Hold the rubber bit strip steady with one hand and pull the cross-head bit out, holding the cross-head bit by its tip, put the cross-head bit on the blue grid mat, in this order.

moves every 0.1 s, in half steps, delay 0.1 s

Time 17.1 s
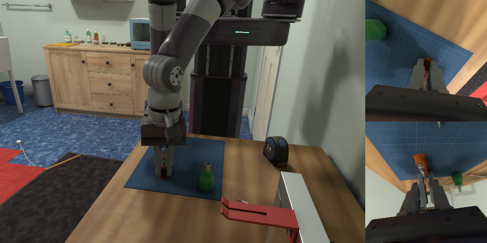C523 R492577384506564423600500508028e488472425 L493587375500600500400500492013e528487416

hold
hold
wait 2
R498498498
hold
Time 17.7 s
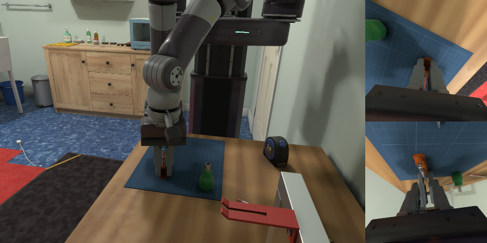C523 R492578384506564423600500508028e488472425 L493587375500600501400500492013e528488416

hold
hold
R502506498500500500489
R502512498
R502516498502500500500
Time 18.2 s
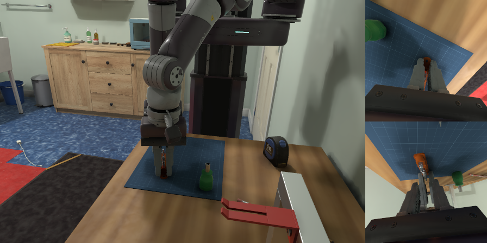C523 R492578384506564423600500508027e488472425 L493587375500600501400500492013e528488416

R500516500
R500512500 L502516504
R500508502
hold
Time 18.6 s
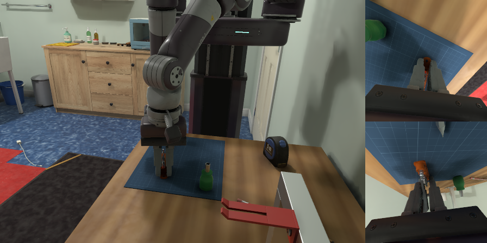C523 R492581383506564424600500508017e488475425 L493587375500600501400500492013e528487416

hold
R500500500500498500483
hold
R500500500500500500500
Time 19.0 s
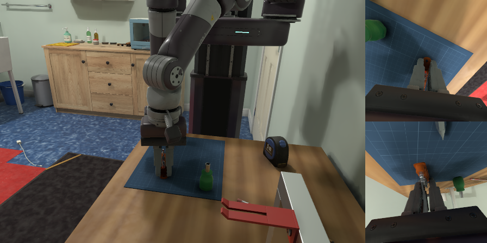C523 R492582383506564424600500508013e488476425 L493587375500600501400500492013e528487416

hold
hold
hold
R500496500
R500494500
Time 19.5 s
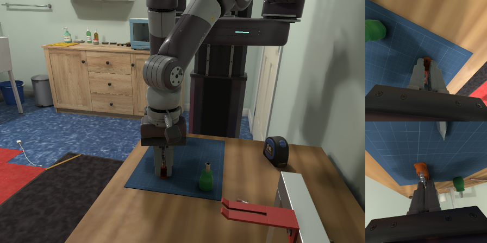C523 R492582383506564424600500508005e488476425 L493587375500600501400500492013e528487416

R500490500
R500486500
R500484500
R500486500
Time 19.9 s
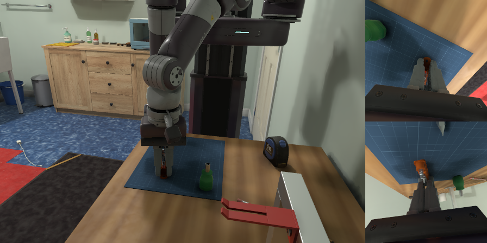C523 R492580383506565424600500508005e488474425 L493587375500600501400500492013e528487416

R500490500
R500492502
hold
hold
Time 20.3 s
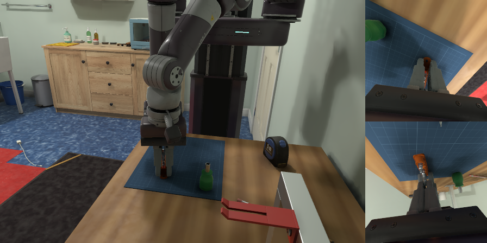C523 R492578384506564424600500508005e488472425 L493587375500600501400500492013e528487416

hold
R523494505 L502506504
R546494511 L502498504498498500521
R556502516
R551512520
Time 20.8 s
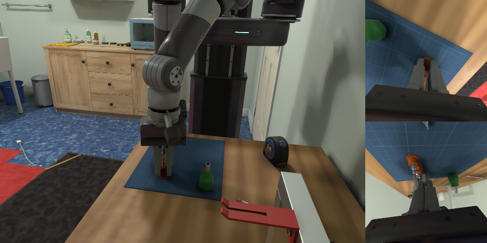C523 R496578384506565424600500508005e493471425 L493587375500600501400500492025e528486416

R532510516
R513504509 L500496502
hold
hold
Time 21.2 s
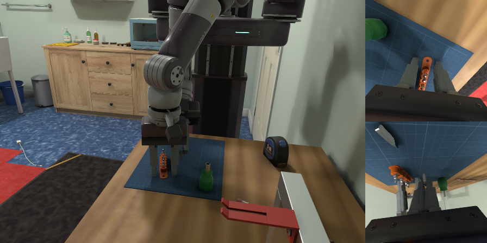C523 R503579387506564424600500508005e500473427 L493587375500600500400500491034e528486416

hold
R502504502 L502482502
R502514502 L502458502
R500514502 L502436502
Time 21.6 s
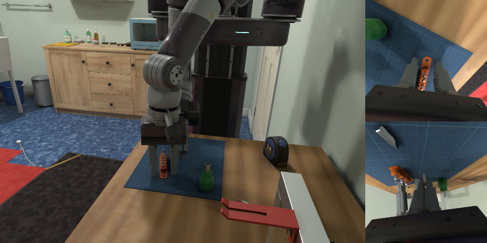C523 R503580387506564424600500508005e500474426 L493586375500600500400500491034e528484416

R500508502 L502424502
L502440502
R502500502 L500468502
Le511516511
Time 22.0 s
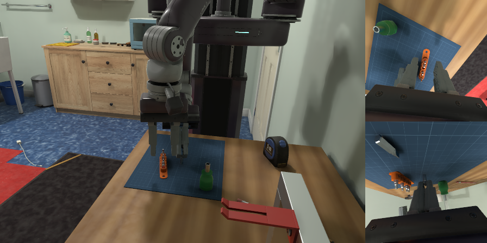C523 R503582387506564424600500508005e500476426 L493572375500600499400500491034e528471416

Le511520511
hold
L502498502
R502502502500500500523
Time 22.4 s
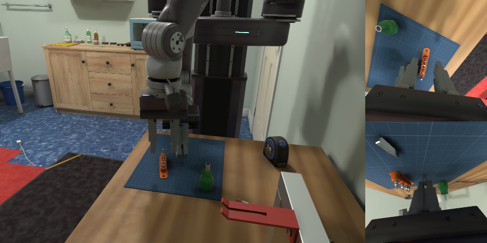C523 R503582387506564424600500508005e500476426 L493572375500600500400500491034e528471417

hold
hold
hold
R500496502
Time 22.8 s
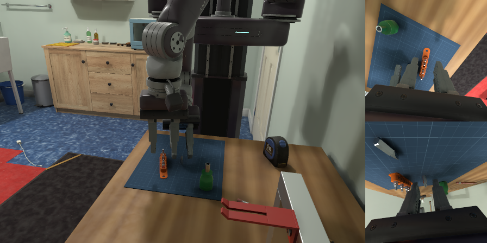C523 R503583387506564424600500508028e500476426 L493572375500600500400500491034e528471417

R500478502
R500452502
R502428502
R502412502
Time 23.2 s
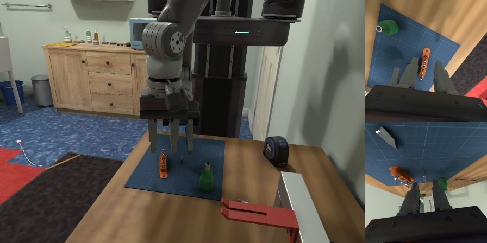C523 R503580387506564424600500508028e500472427 L493572375500600500400500491034e528471417

R502428500
R500464500
hold
hold
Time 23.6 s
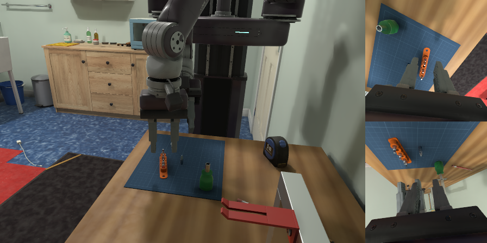C523 R503565387506564424600500508028e500458429 L493572375500600500400500491034e528471417

hold
hold
hold
R504498504
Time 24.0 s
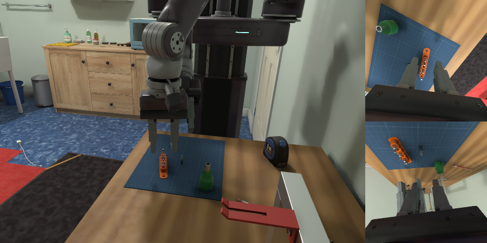C523 R503565387506564424600500508028e500459429 L493572375500600500400500491034e528471417

hold
hold
hold
R500498502
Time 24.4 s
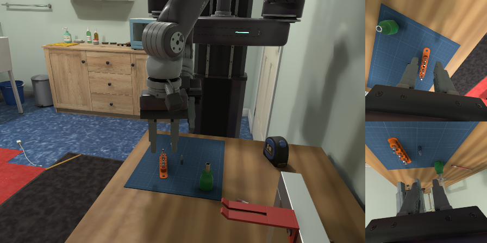C523 R503565387506564424600500508028e500459429 L493572375500600500400500491034e528471417

hold
hold
hold
hold
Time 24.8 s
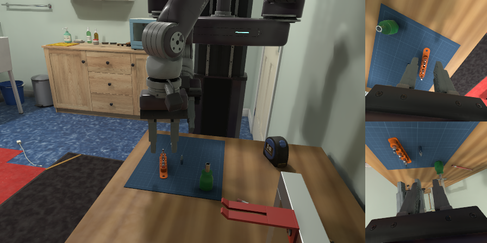C523 R503565387506564424600500508028e500459429 L493572375500600500400500491034e528471417

hold
hold
hold
hold
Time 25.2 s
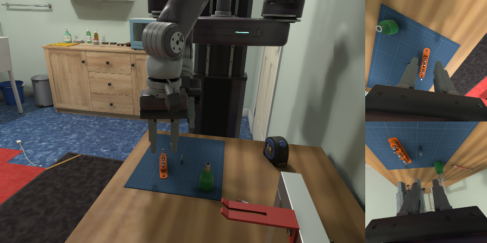C523 R503565387506564424600500508028e500459429 L493572375500600500400500491034e528471417

done
